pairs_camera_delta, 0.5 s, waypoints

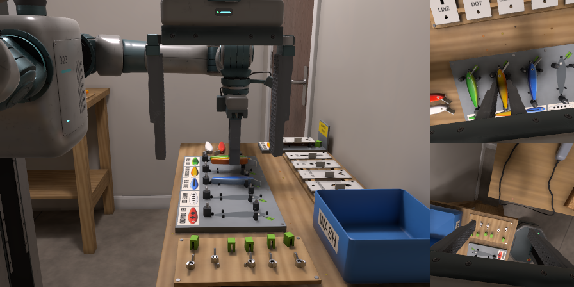R 5 3 462, -1 96 28, -99 2 -11, 128. L 47 37 970, -1 96 28, 4 28 -96, 23. Base. Camera 350, 0 -96 -28

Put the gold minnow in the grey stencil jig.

R: position x=+0 y=+0 z=+0 | L: position x=+0 y=+8 z=+3 rotation rx=-0.1 ry=+0.4 rz=+0.0 grip=-6 | base forward=+0 left=+0 turn_left=+0.0
